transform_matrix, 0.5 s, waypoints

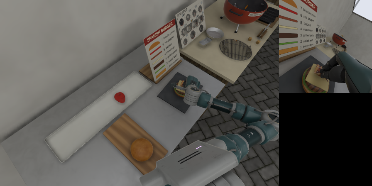R 369 -526 96, 29 -25 -92, 36 -87 35, 0, tips 15 42 126, 24 50 126, 7 49 127, -10 43 56, -22 42 51. Base. Camera 127 94 878, 40 -40 -83, -66 -75 4
matrix: 0.888 0.357 0.290 0.369 0.431 -0.866 -0.255 -0.526 0.160 0.351 -0.922 0.096; gripper: 0.000; thumb: 0.015 0.042 0.126; index: 0.024 0.050 0.126; middle: 0.007 0.049 0.127; ring: -0.010 0.043 0.056; little: -0.022 0.042 0.051
base: 0.000 0.000 0.000

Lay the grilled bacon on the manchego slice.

matrix: 0.885 0.345 0.314 0.366 0.438 -0.846 -0.305 -0.516 0.160 0.407 -0.899 0.080; thumb: 0.016 0.058 0.121; index: 0.022 0.044 0.124; middle: 0.005 0.040 0.122; ring: -0.011 0.044 0.055; little: -0.021 0.041 0.052
